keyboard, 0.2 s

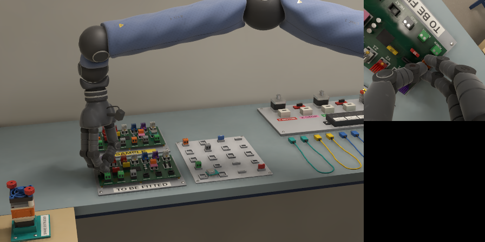R -216 738 1446, 7 97 -21, -59 -13 -79, 0, tips 0 -5 173, 15 8 177, -15 2 174. Base. Camera 774, 0 39 92, 100 1 0

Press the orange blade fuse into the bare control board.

> r4
